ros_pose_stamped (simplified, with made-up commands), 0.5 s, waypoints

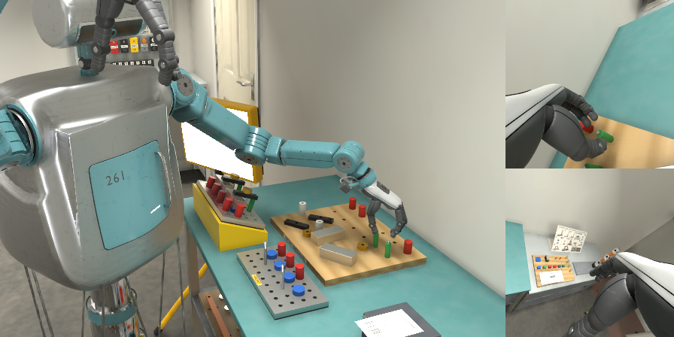R 452 -280 661, 0 0 -100, 100 0 0, 96, tips 15 -12 123, 21 106 124, 4 106 125. L 525 494 106, 0 0 -100, -95 -31 0, 31, tips 15 -24 124, 24 -70 125, 7 -70 125. Base. Camera 896 -704 767, -51 78 -37, 84 54 -2
right_pose: {position: {x: 0.4521, y: -0.2805, z: 0.6609}, orientation: {x: -0.707, y: -0.707, z: -0.001, w: 0.000}}
right_gripper: {position: 0.0960}
right_thumb: {thumb_x: 0.0150, thumb_y: -0.0120, thumb_z: 0.1231}
right_index: {index_x: 0.0212, index_y: 0.1056, index_z: 0.1243}
right_middle: {middle_x: 0.0040, middle_y: 0.1063, middle_z: 0.1253}
left_pose: {position: {x: 0.5253, y: 0.4945, z: 0.1065}, orientation: {x: -0.811, y: 0.585, z: -0.003, w: 0.000}}
left_gripper: {position: 0.0310}
left_thumb: {thumb_x: 0.0152, thumb_y: -0.0238, thumb_z: 0.1242}
left_index: {index_x: 0.0239, index_y: -0.0700, index_z: 0.1255}
left_middle: {middle_x: 0.0066, middle_y: -0.0696, middle_z: 0.1249}
base: {forward: 0.0000, left: 0.0000, turn_left: 0.000}

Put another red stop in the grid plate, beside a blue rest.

right_pose: {position: {x: 0.4523, y: -0.2804, z: 0.6606}, orientation: {x: -0.707, y: -0.707, z: -0.001, w: 0.001}}
left_pose: {position: {x: 0.5737, y: 0.5579, z: 0.0889}, orientation: {x: -0.893, y: 0.450, z: 0.002, w: 0.001}}
left_gripper: {position: 0.0309}
left_thumb: {thumb_x: 0.0151, thumb_y: -0.0239, thumb_z: 0.1242}
left_index: {index_x: 0.0240, index_y: -0.0704, index_z: 0.1254}
left_middle: {middle_x: 0.0066, middle_y: -0.0695, middle_z: 0.1249}
base: {forward: 0.0001, left: 0.0000, turn_left: 0.000}
